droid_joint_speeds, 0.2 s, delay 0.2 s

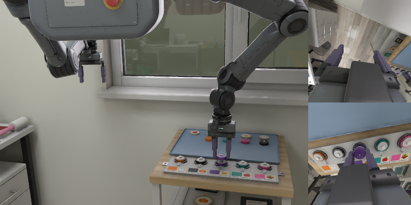R joints 52 61 -110 104 -39 -29 132, 272 -334 51, 0 0 -100, -16 -99 0, 37. L joints 34 -5 11 73 -32 -109 25, 599 229 264, 0 0 -100, 0 -100 0, 94. Torso joints 700. Base. Camera -943 -260 586, 95 13 -27, 12 -99 -4

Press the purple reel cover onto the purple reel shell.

[-0.06, -0.05, -0.01, -0.09, 0.07, 0.01, -0.05, 0.71, 0.00, 0.00, 0.00, 0.00, 0.00, 0.00, 0.00, 0.00, 0.000, 0.000, 0.000, 0.00]
